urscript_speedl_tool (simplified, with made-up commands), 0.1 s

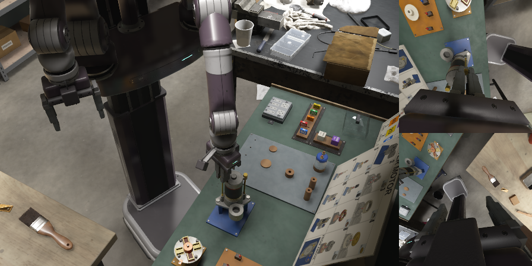R -308 645 666, 0 100 0, -93 0 -37, 94. L 35 930 700, 0 100 0, -61 0 79, 10. Base. Camera 1119, -3 73 68, 100 4 0

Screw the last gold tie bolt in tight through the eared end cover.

right: speedl(in_tool([0.000, 0.000, 0.000, 0.00, 0.00, 0.00]), a=5)
right: rq_move(0)
left: speedl(in_tool([0.000, 0.000, 0.000, 0.00, 0.00, 1.95]), a=5)
left: rq_move(255)
set_base([0.000, 0.000, 0.00])
